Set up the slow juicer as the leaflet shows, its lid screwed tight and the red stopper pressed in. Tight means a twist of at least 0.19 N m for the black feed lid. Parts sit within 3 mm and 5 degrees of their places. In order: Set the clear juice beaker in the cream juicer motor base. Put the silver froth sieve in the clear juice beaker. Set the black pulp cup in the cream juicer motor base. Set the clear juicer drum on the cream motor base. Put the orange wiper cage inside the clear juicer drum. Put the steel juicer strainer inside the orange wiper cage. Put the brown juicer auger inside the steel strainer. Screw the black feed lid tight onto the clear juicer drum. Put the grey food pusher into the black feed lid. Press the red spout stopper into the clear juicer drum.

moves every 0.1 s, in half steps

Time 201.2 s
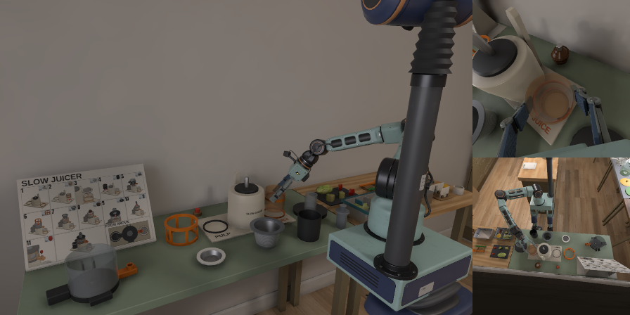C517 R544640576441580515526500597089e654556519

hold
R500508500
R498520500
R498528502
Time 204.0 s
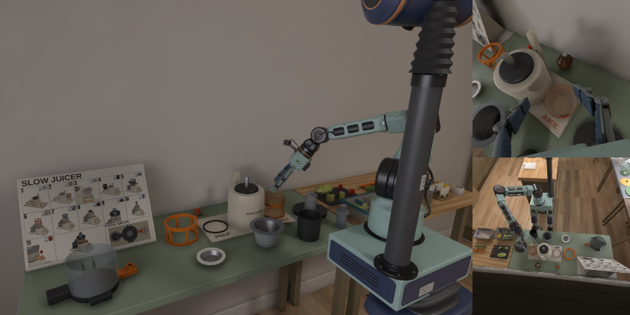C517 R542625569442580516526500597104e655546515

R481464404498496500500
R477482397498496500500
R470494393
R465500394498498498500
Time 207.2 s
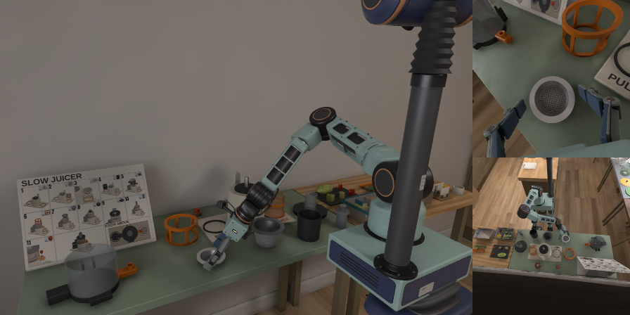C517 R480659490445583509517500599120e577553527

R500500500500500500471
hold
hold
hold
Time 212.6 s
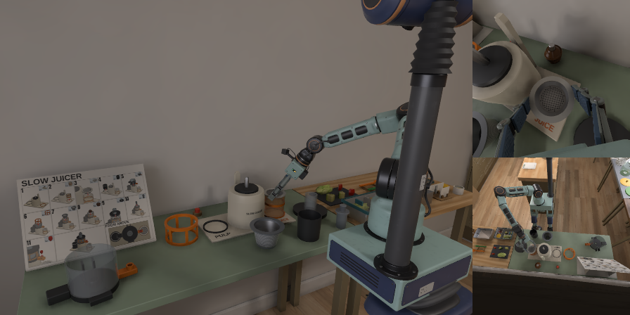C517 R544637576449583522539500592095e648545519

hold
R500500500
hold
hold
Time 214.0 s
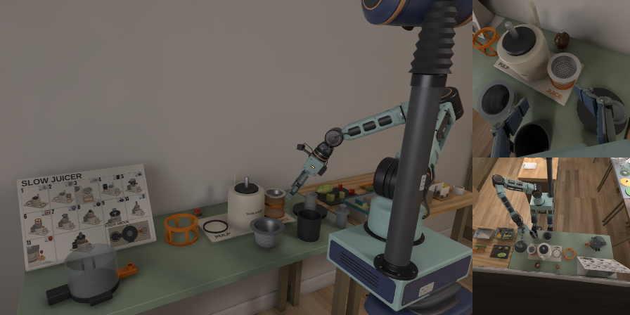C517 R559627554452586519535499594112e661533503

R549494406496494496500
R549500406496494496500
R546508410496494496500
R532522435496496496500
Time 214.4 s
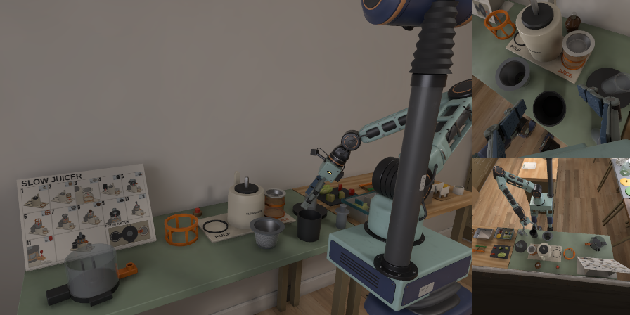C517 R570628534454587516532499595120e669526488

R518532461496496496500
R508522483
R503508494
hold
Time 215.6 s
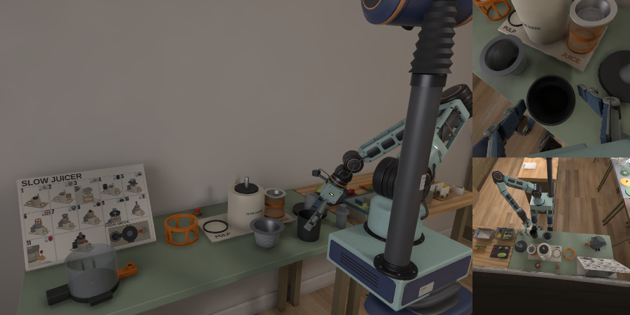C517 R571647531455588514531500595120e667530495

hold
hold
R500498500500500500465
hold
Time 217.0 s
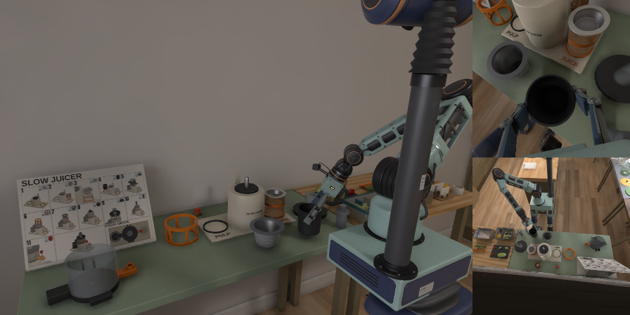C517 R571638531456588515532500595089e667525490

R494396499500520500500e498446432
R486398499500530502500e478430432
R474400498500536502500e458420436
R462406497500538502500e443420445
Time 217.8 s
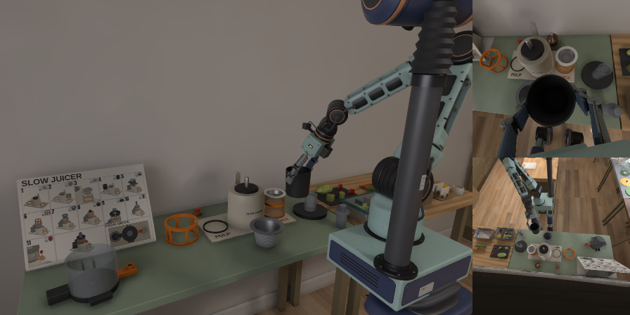C517 R555600529468589534573500569089e642494467

R400470497502536500500
R406480499500534500500e345458460
R434490502500524502500e383476461
R466494503502512502500e434490470
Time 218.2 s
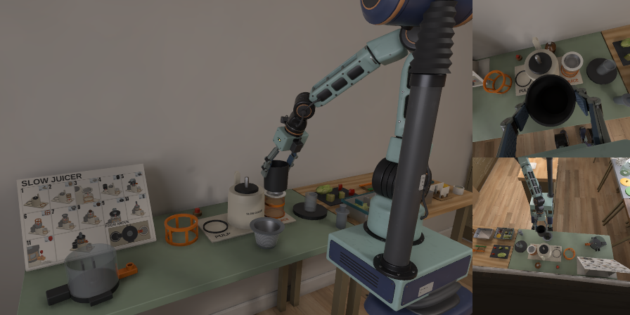C517 R536596529478589540587499549089e611484458

R484498505500506502500e460496478
R484502503500506500500e465500487
R482500502500506500500e469500489
R482494502502506500500e480500498
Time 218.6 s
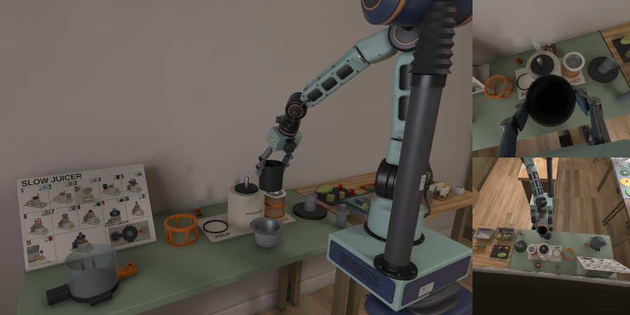C517 R532596529480589542590500544089e603484455

R482494502500506500500e498502518
R482498502500506500500e507504535
R482500502500506500500e506506539
R482498502500506502500e503506532
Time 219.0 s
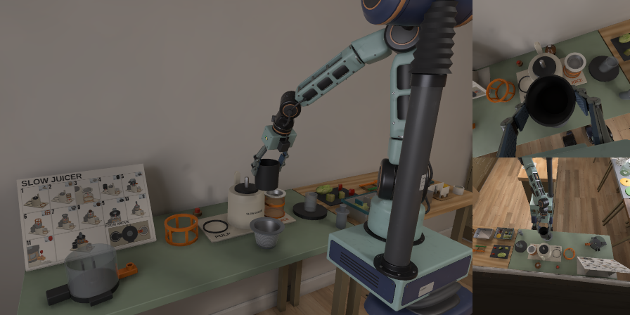C517 R528595530482589543592500540089e603485461

R480496502500508502500e501508534
R455496508500516500500e491520576
R428496516502526500500e468536612
R408498522502534500500e437550615
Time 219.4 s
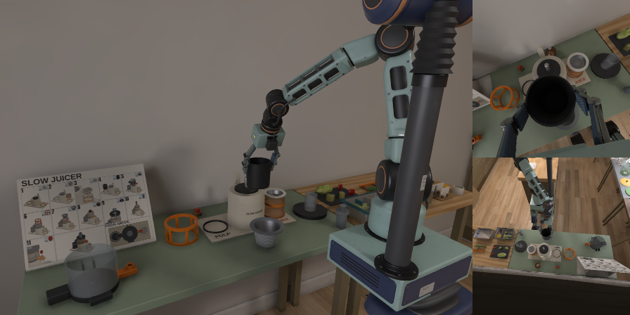C517 R518594531487588545596500528089e600489477

R403498525502536502500
R401502529500536502500
R403510533502536502500
R409524534502536502500
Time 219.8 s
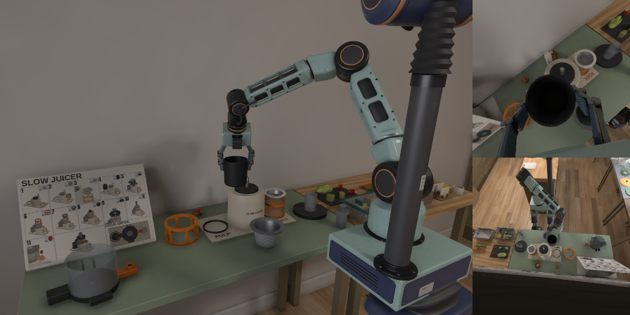C517 R497595538501589546600499500089e579503494

R415536532502536502500
R431558530502536502500
R450578522502536502500
R471590513502528502500
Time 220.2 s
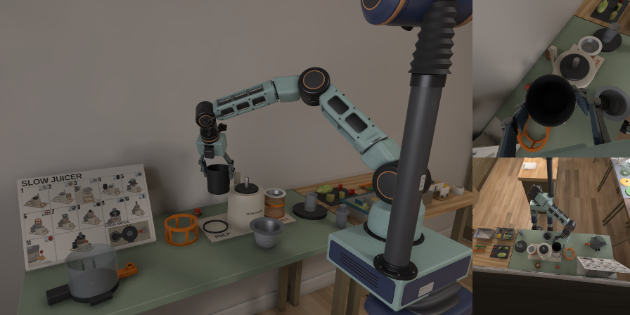C517 R482607544514588545596499472089e556522499

R487600507502518502500
R498600502502508502500
R500600500
R500586498
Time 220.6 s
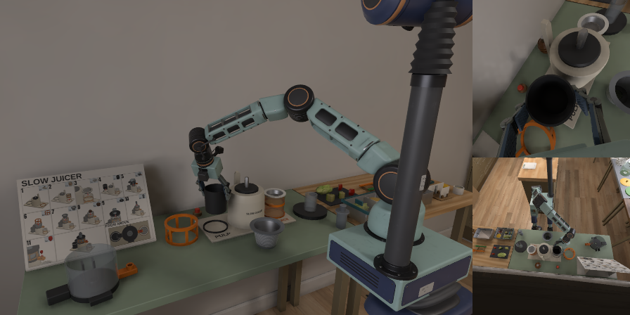C517 R481629545518588544593500463089e548533501

R500566500
R500538498
R500514500
hold
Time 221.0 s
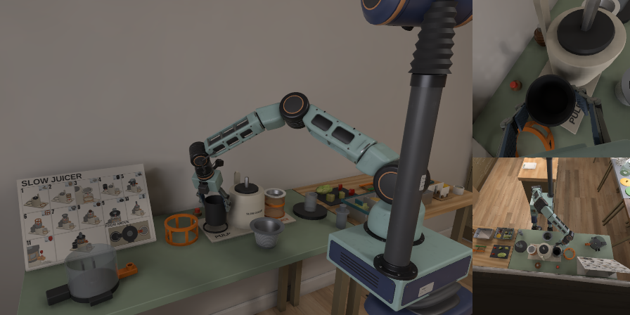C517 R481639545517588544593500464089e546538503

hold
R498512498498500500500
R496524496
R498530496
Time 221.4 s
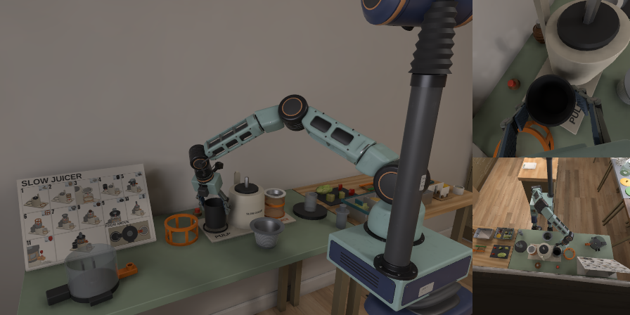C517 R480643544517588544593500464089e546540503

R500524498
R500516498
hold
hold
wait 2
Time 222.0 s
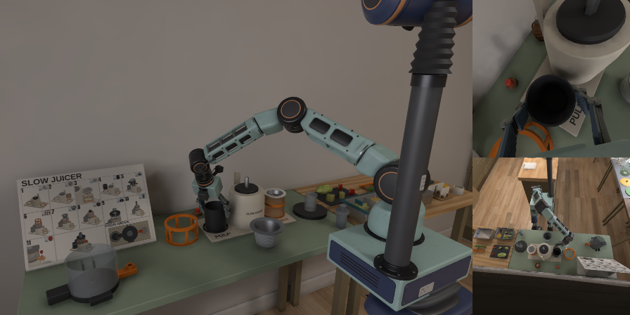C517 R481645544517588544593500464089e545542503

R500500500500500500515
hold
hold
hold
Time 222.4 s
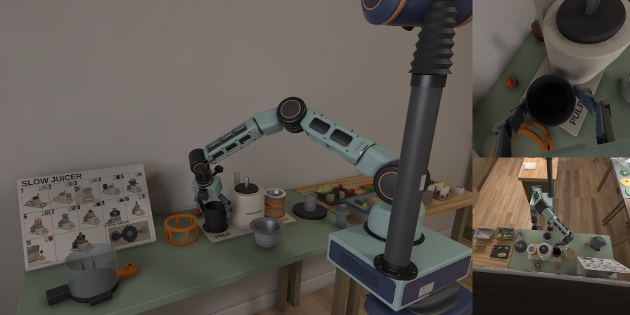C517 R481645544517588544593500464104e545542503

hold
hold
R495478489
R490454477500498500500
R480434460502488500500e513460487
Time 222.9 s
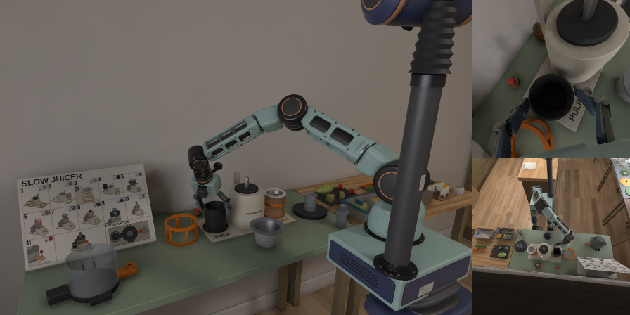C517 R479640542517588544593500464104e545538502

R471426449502474500500e514450481
R454432438504464502500
R438450430506458503500
R427468425506456501500
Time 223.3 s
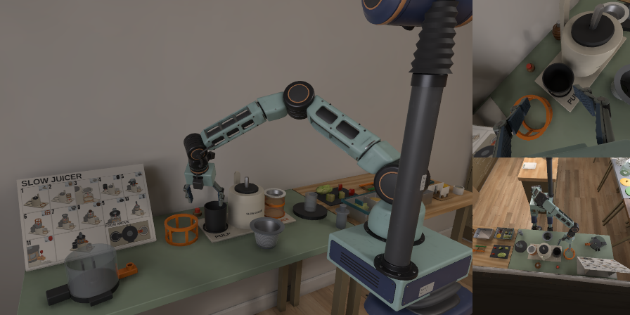C517 R470627529504587549599502488104e547529496

R422478427506456501500
R418486426506456503500
R418492428506456503460
R416496428504456502460
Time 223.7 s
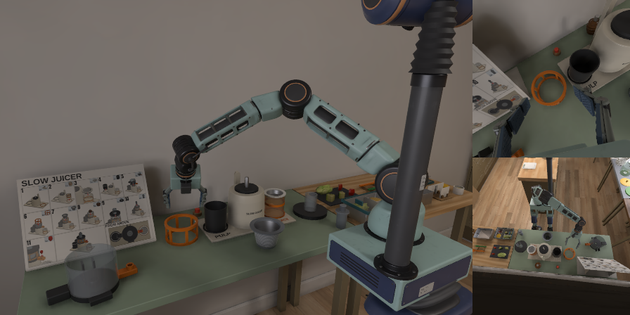C517 R453623513486585552598503521103e542528489

R414498430504456504460
R414498430506456505460
R414500432506456505461
R414500434506456503500
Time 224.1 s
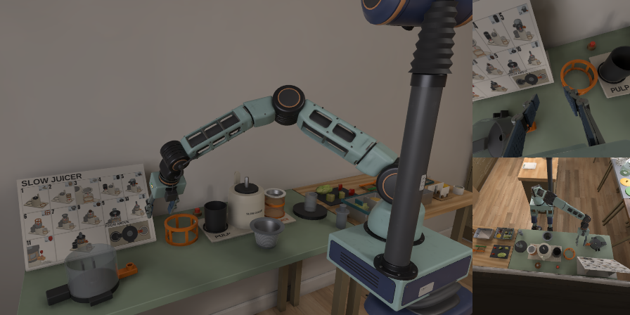C517 R434623498468582547585503552055e536532484

R414502434506456503500
R410502431506454505500
R414504434504456504500
R413508436504454504500
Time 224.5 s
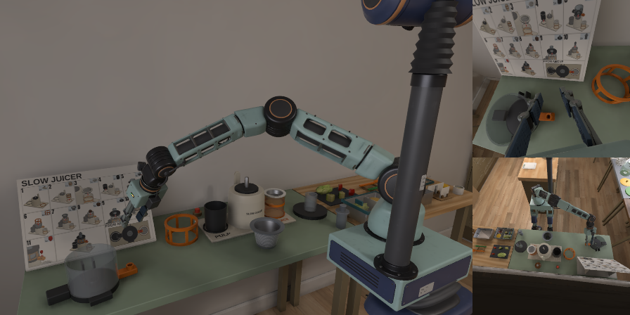C517 R415623483453580537564502577044e529540478

R417516440506456505500
R436524454504464504500
R461528470502476502500
R481518488502488502500
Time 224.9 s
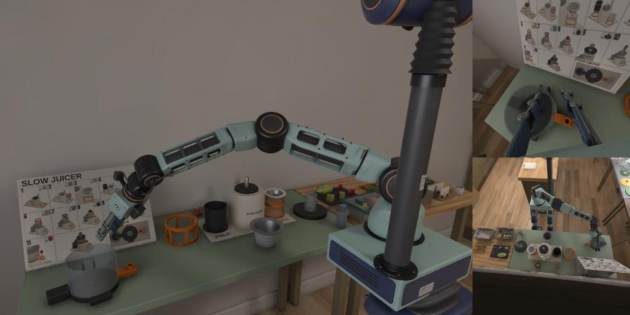C517 R402628473444579526542500591044e524550474

hold
R500500500500498502500
hold
R500500502
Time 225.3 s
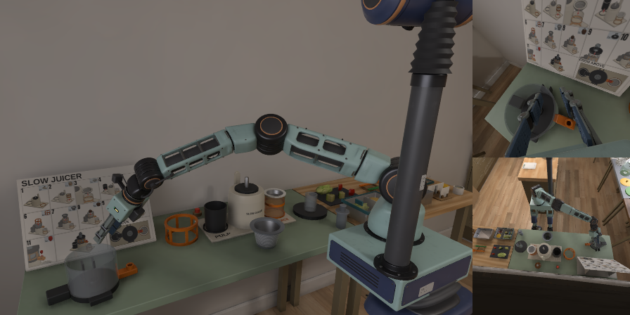C517 R401629472442578525539500592044e524551474

R500502502
R500516502
R498532502
R498546500
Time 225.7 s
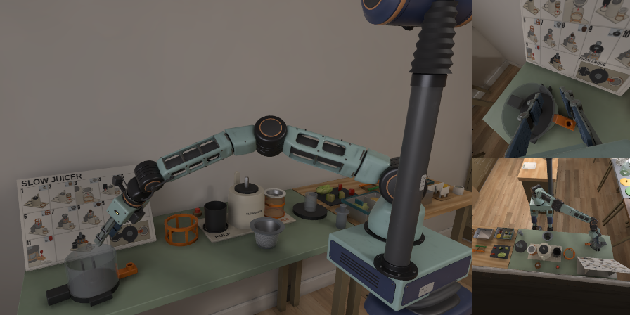C517 R401632473442578525539500592044e523553474

R500552500
R500546500
R500536498
R500518500
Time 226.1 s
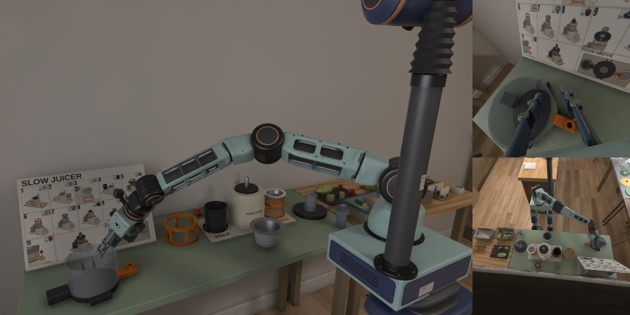C517 R401641472442578525539500592044e522558474

hold
R500500500
R500502500500500500460
R500502500500500500460
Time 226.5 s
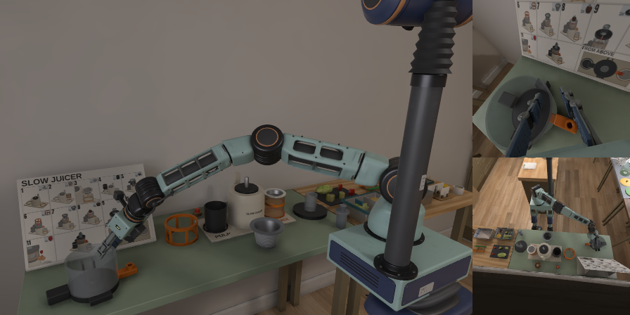C517 R401642472442578525539500592043e522558474

R500500500500500500460
R500498500500500500466
hold
R502500500
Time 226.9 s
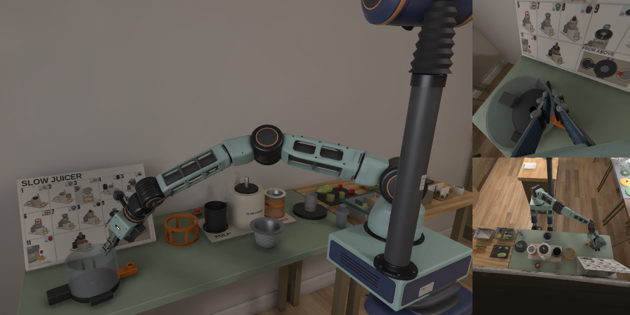C517 R401642472442578525539500592006e522558473

hold
hold
hold
hold
R508484501
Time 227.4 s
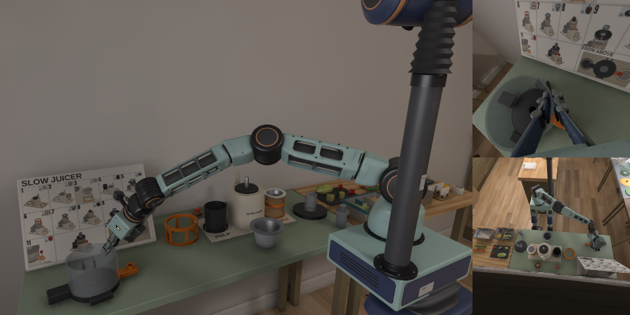C517 R401642473443578525539499592006e522558473

R520466506
R534446521498502502500
R553438535e539432552
R566440548498502500500e551428559
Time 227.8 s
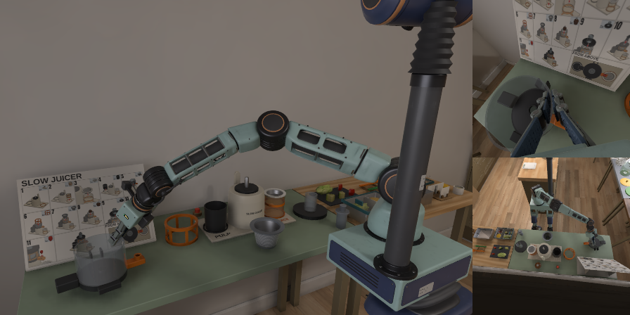C517 R408633476443578526540499592006e527547480

R571444555500504500500e559430556
R575446559e564430550
R573450561e566434544
R574452565498502500500
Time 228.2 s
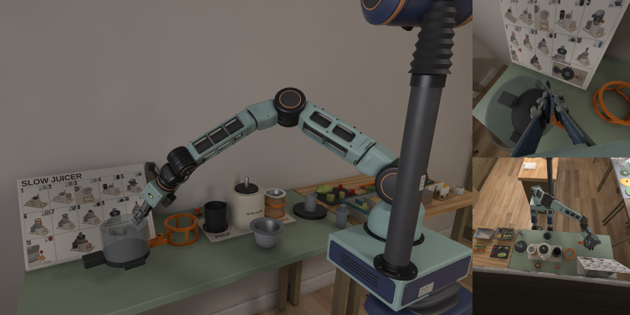C517 R424623489443578527541499591006e541532491

R574454565498504500500
R573456563
R573456563500504500500
R574456565
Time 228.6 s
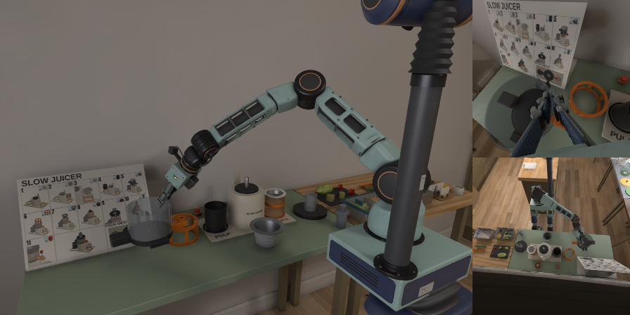C517 R440614503444578528543498590006e556520498

R574456565498504502500
R574456565
R574456567500504500500
R574458567e579472511
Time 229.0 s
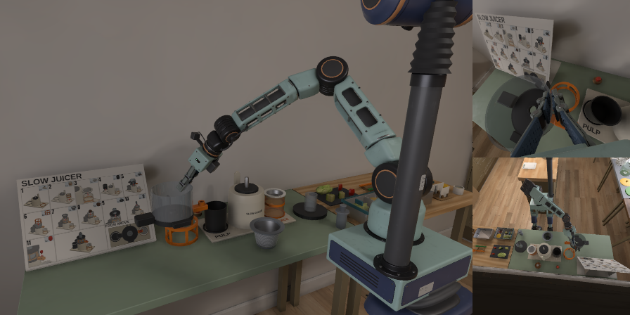C517 R456605517445578529545498589006e573511500

R572458565e579478511
R572460567498504502500e578478507
R572458565e576482505
R574458567500504502500e578486505
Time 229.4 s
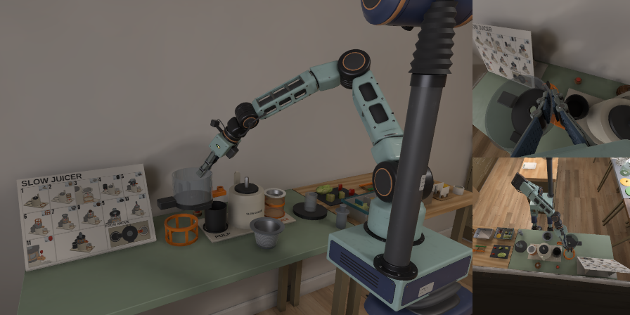C517 R472597531445578530547499588006e590506502

R574458567
R572460567
R572462567500504502500
R574462569
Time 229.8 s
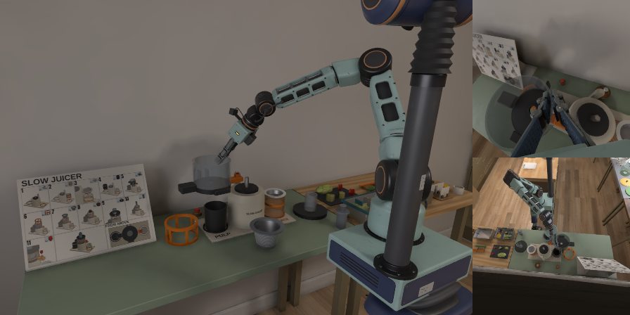C517 R488589545446578531548498588006e606505504

R576464567498504502500
R576468567498504502500
R576472569
R576476569500504502500
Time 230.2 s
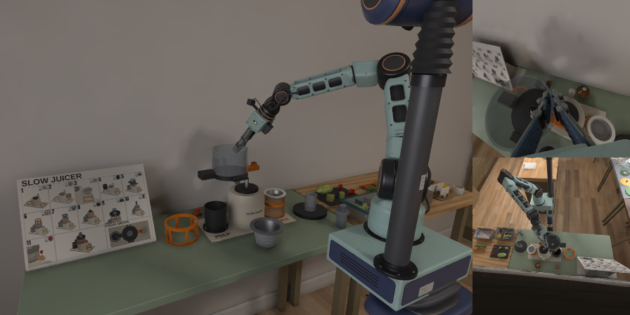C517 R504582560446578532550499587006e622509506

R576486567
R565504556
R550520545500502502500
R530530527
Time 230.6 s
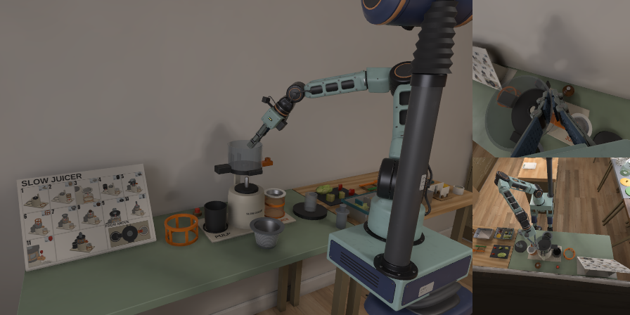C517 R519583573446578533551499586006e632515508

R513530509498502500500
R502518500
R500506498
hold
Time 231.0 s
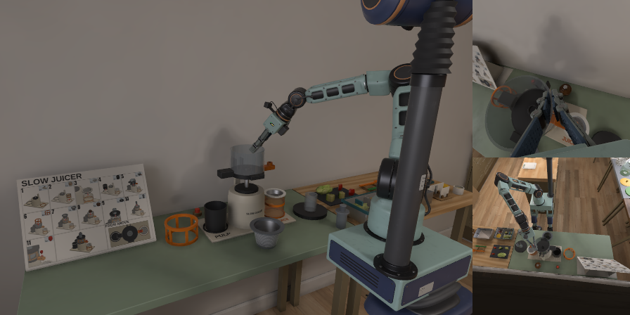C517 R520587574447578534552498586006e632516509

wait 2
R500498500498500502500
R500506500
R498520498498500504500
R498528496
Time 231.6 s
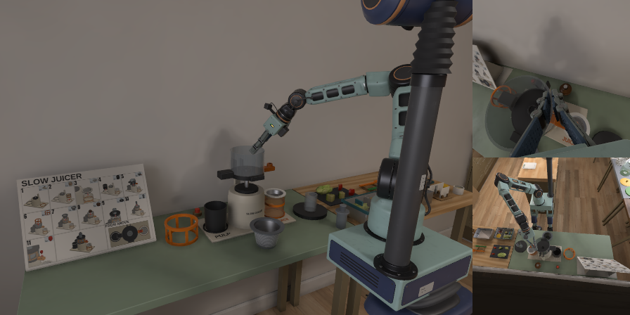C517 R520590574446578533552499586006e632517510

R500528498
R502530500
R502542498498500500500
R502546500
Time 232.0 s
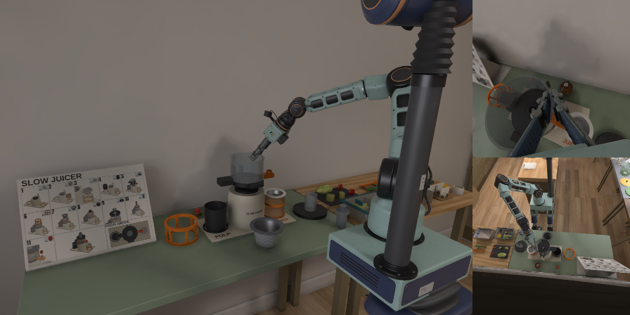C517 R520597574446577533552499586006e632518511

R500544498
R500530498
hold
hold
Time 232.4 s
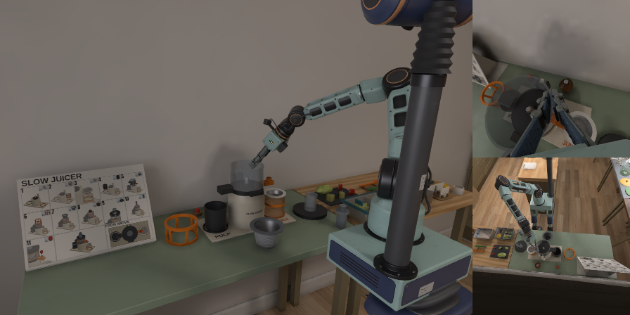C517 R520604574447578533552499586006e630519513

hold
R500500498500500500524
hold
hold
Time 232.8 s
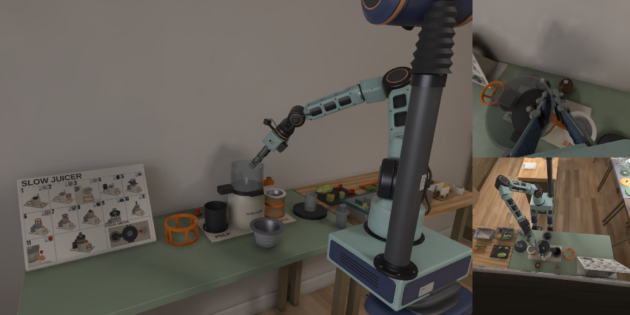C517 R520604574447578534552498586014e630519512

hold
hold
hold
hold
hold
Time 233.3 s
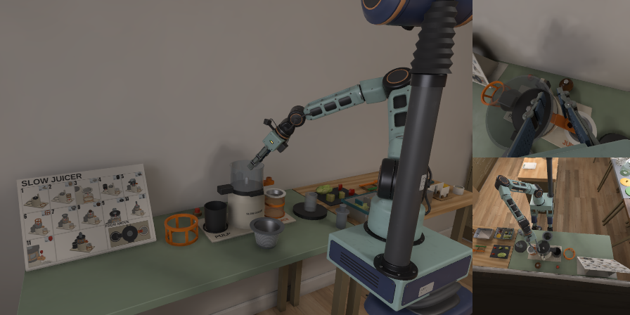C517 R520604574446578533552499586030e630519512

R500476500
R500446500
R500418500500500498500
R492404499498502498500
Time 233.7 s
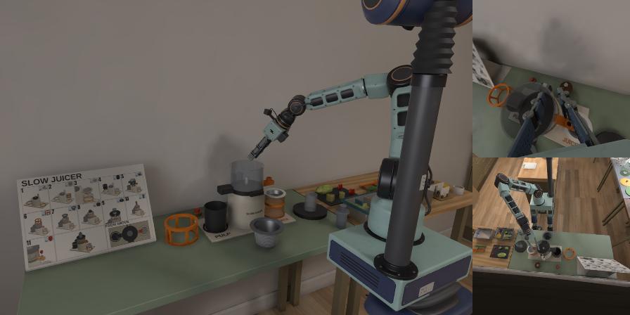C517 R520591574447578533552499585030e632517510

R472406495496502496500
R451430487496502496500
R424472479496502496500
R408510472497504494500
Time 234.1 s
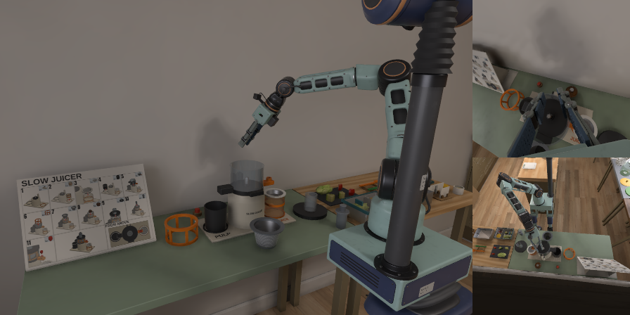C517 R507580571450581531553500585030e623513510

R402538469497504494500
R411550468496504496520
R415560464496504496500
R419564462496504496500
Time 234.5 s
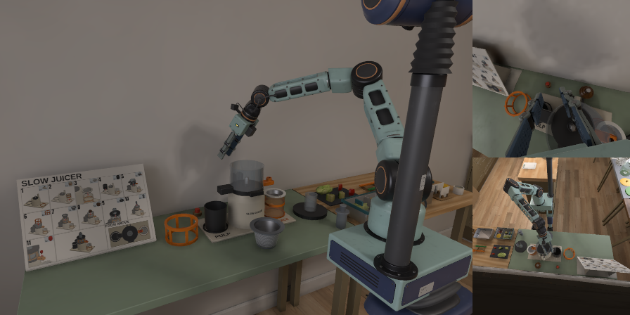C517 R488591563455584530556500583048e603515513

R419566458496502496500
R424566457496502496500
R428564453497504494500
R428566449497504494500
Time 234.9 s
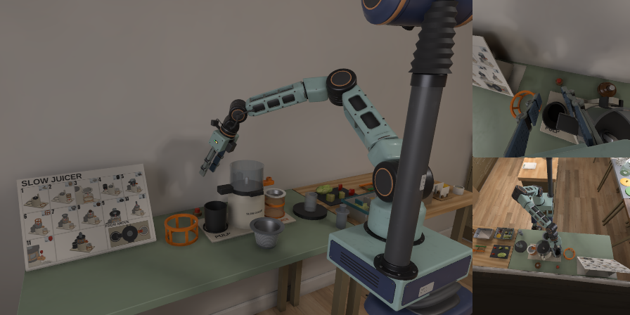C517 R471606553460587528558500582050e584521514

R431566447496502496500
R433566444496502496500
R437566442496504496500
R439568442496504496500
